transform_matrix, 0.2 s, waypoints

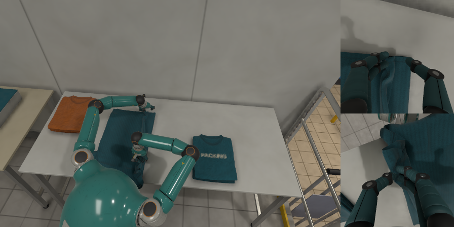R 331 53 111, 0 -2 -100, -26 96 -2, 0, tips 0 -8 146, 12 4 147, -12 4 147. L 734 312 61, 49 11 -87, 49 -85 17, 36, tips 0 27 145, 12 -26 147, -12 -26 147. Base. Camera -170 -452 1332, 57 35 -74, 56 -83 4
right matrix: -0.965 -0.263 0.005 0.331 -0.263 0.965 -0.016 0.053 -0.001 -0.016 -1.000 0.111; gripper: 0.000; thumb: 0.000 -0.008 0.146; index: 0.012 0.004 0.147; middle: -0.012 0.004 0.147
left matrix: 0.722 0.492 0.487 0.734 0.510 -0.853 0.108 0.312 0.468 0.171 -0.867 0.061; gripper: 0.036; thumb: 0.000 0.027 0.145; index: 0.012 -0.026 0.147; middle: -0.012 -0.026 0.147
base: 0.000 0.000 0.000

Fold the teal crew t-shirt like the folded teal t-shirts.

right matrix: -0.964 -0.264 0.004 0.342 -0.264 0.964 -0.011 0.039 -0.001 -0.012 -1.000 0.132; thumb: 0.000 0.023 0.126; index: 0.012 -0.020 0.133; middle: -0.012 -0.019 0.133
left matrix: 0.723 0.492 0.485 0.734 0.508 -0.855 0.109 0.312 0.468 0.167 -0.867 0.061
